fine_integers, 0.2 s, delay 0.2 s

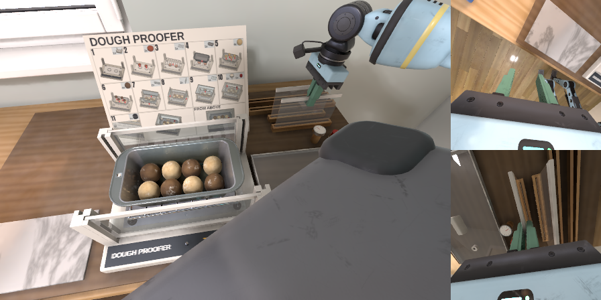R 414 -528 118, 2 11 -99, 89 -45 -3, 6. L 432 409 213, 9 -2 -100, -17 -99 0, 45. Base. Head -36 52. Camera 166 -44 505, 50 -36 -79, -58 -81 0
41351,-52771,11794,-26015,-15976,-1178,551,43179,40924,21290,31145,-2684,1375,4480,0,0,0,-6223,9119

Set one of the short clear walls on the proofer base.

41243,-52718,16965,-25989,-15983,-1163,38,43171,40928,21292,31144,-2685,1375,4480,-2,-5,-1,-6202,9116
